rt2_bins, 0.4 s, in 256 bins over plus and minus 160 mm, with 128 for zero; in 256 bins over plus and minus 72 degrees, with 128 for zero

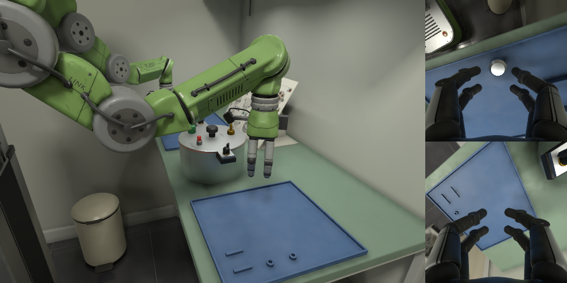R 480 -189 149, 0 0 -100, 61 79 0, 30, tips 19 -23 146, 18 23 146, -18 23 146, -18 -22 146. L 454 502 51, 0 0 -100, 44 90 0, 53, tips 19 34 147, 18 -35 147, -18 -35 146, -18 35 146. Base. Camera 141 -639 465, 39 83 -41, 90 -43 -1

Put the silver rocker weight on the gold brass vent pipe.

0 128 128 128 128 128 128 194 128 128 128 128 128 128 128 128 128 128 128 128 128 128 114 128 128 128 176 128 122 128 128 133 128 128 133 128 128 123 128 128 128 128
